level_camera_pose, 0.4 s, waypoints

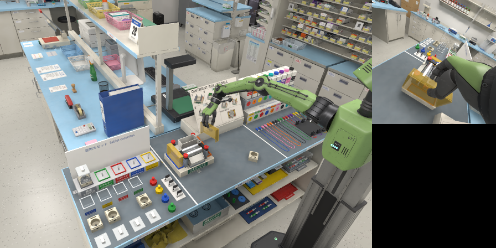R 199 978 1359, 6 98 -17, -78 -6 -63, 26, tips 16 26 124, 24 67 125, 6 67 125, -10 43 57. Base. Camera 1209, 3 58 81, 100 -5 0
R550744590506598483422494437026t500500500i500500500m500500500r500500500 B500500500

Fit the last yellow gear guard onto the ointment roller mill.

R550754589501599489421494439012t500508498i500497500m500497499 B500500499
